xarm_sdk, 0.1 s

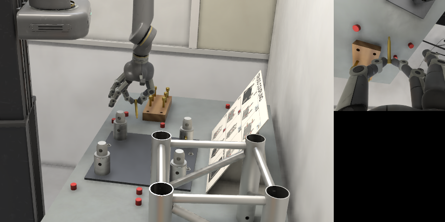R 326 185 94, -7 21 -97, -100 -5 6, 9, tips 0 -17 175, 30 95 176, 0 15 177, -30 94 176. Base. Camera 238 -1446 775, 12 91 -41, 99 -11 4
arm.set_servo_cartesian([326.4, 185.0, 94.5, 176.6, 12.5, -88.1])
arm.set_gripper_position(51)
arm.move_thumb(0.0, -17.5, 175.1)
arm.move_index(30.3, 95.0, 175.9)
arm.move_middle(0.0, 14.9, 177.1)
arm.move_ring(-30.3, 94.4, 176.2)
base.move(0.0, 0.0, 0.0)

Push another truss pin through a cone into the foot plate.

arm.set_servo_cartesian([320.5, 185.9, 88.9, 177.5, 3.6, -91.5])
arm.set_gripper_position(0)
arm.move_thumb(0.0, 2.1, 166.0)
arm.move_index(30.3, 94.7, 176.1)
arm.move_middle(0.0, -15.1, 162.1)
arm.move_ring(-30.3, 94.0, 176.4)
base.move(0.1, 0.0, 0.0)
